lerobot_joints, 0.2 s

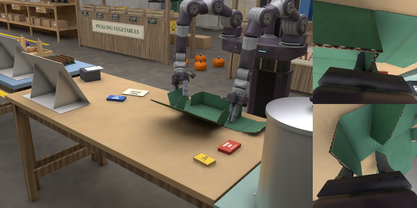R joints 17 62 17 97 -66 -34 58, 501 -202 59, 43 41 -80, 2 89 46, 60. L joints -12 54 38 80 21 -18 -13, 503 123 20, 42 3 -91, 4 100 5, 8. Torso joints 791. Base. Camera 1794 865 662, -67 -65 -36, -69 72 0
{"right_j1.pos": 16.9, "right_j2.pos": 61.7, "right_j3.pos": 16.9, "right_j4.pos": 96.7, "right_j5.pos": -66.3, "right_j6.pos": -34.5, "right_j7.pos": 58.1, "right_grip.pos": 64, "left_j1.pos": -11.6, "left_j2.pos": 54.0, "left_j3.pos": 38.1, "left_j4.pos": 80.3, "left_j5.pos": 21.4, "left_j6.pos": -17.7, "left_j7.pos": -13.2, "left_grip.pos": 8, "t1.pos": 790.8, "forward.pos": 0.0, "left.pos": 0.0, "turn_left.pos": 0.0}

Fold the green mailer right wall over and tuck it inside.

{"right_j1.pos": 12.7, "right_j2.pos": 57.0, "right_j3.pos": 17.7, "right_j4.pos": 100.3, "right_j5.pos": -62.5, "right_j6.pos": -34.1, "right_j7.pos": 58.5, "right_grip.pos": 64, "left_j1.pos": -11.7, "left_j2.pos": 54.7, "left_j3.pos": 38.1, "left_j4.pos": 80.0, "left_j5.pos": 21.6, "left_j6.pos": -18.1, "left_j7.pos": -13.2, "left_grip.pos": 9, "t1.pos": 790.2, "forward.pos": 0.0, "left.pos": 0.0, "turn_left.pos": 0.0}
